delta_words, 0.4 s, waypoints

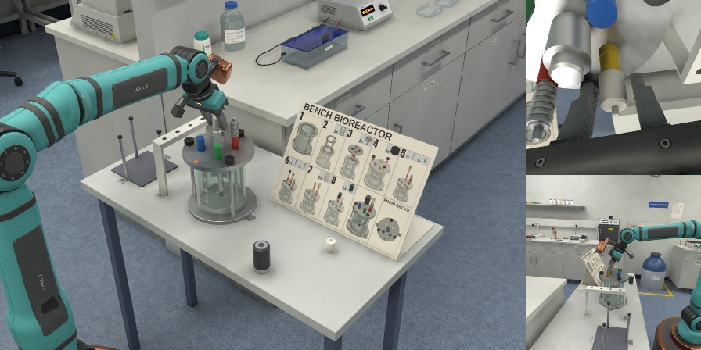R -147 831 1531, 24 91 35, -83 0 56, 36. Camera 1072, -1 55 84, 100 3 0

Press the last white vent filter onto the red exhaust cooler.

R left 3 up 20 near 6 tipaway 0
